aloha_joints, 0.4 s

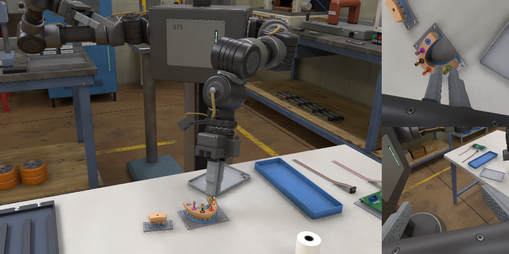R joints 75 63 -25 122 -66 51 -97, 378 -226 340, -8 90 -42, 99 13 10, 110. L joints 91 12 -83 36 -76 -13 5, 762 221 51, 34 -2 -94, -90 28 -33, 12. Torso joints 605. Camera 1464 377 480, -89 -26 -37, -28 96 0
[1.590, 0.208, -1.442, 0.635, -1.332, -0.221, 0.091, 0.11, 1.314, 1.101, -0.438, 2.135, -1.154, 0.888, -1.695, 1.00, 0.605]

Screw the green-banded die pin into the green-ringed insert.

[1.539, 0.196, -1.216, 0.573, -1.380, -0.410, 0.936, 0.11, 1.314, 1.102, -0.438, 2.135, -1.154, 0.888, -1.694, 1.00, 0.605]
